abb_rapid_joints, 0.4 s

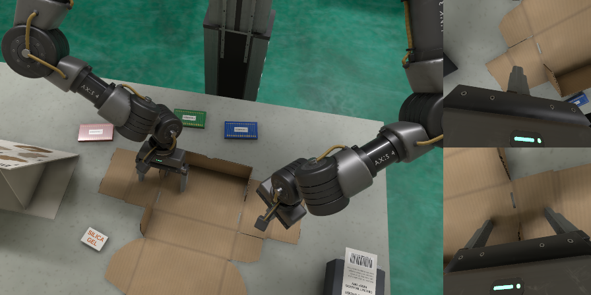R joints 48 16 -105 85 -40 -57 142, 429 -101 17, 38 -1 -92, -3 -100 0, 110. L joints 50 29 -79 86 -69 -34 94, 475 200 92, 9 -7 -99, -66 -75 -1, 0. Torso joints 937. Base. Camera 721 104 943, -42 -7 -90, -22 98 3
T_ROB_R: MoveAbsJ [47.7,16.5,-105.1,85.2,-39.7,-56.7,141.7], vmax, fine, tool0;
T_ROB_R: g_MoveTo 109.8;
T_ROB_L: MoveAbsJ [50.4,29.4,-79.0,85.7,-68.8,-33.8,93.6], vmax, fine, tool0;
T_ROB_L: g_MoveTo 0.0;
Set_torso [936.6];
Set_base [0.0,0.0,0.0];

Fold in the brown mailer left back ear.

T_ROB_R: MoveAbsJ [47.8,16.4,-107.2,83.4,-35.6,-54.5,139.4], vmax, fine, tool0;
T_ROB_R: g_MoveTo 110.0;
T_ROB_L: MoveAbsJ [51.4,15.2,-76.8,50.6,-66.0,-34.3,103.4], vmax, fine, tool0;
T_ROB_L: g_MoveTo 0.2;
Set_torso [935.6];
